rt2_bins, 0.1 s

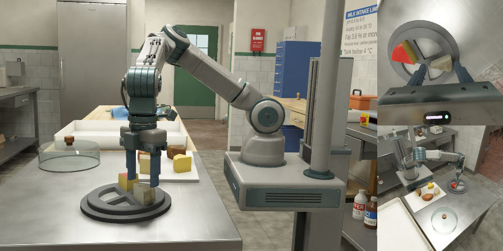R 429 350 77, 0 0 -100, -75 66 0, 66. Camera 356 1150 345, -4 -98 -17, -100 3 3

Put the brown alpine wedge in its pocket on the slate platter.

0 123 109 133 128 128 114 93
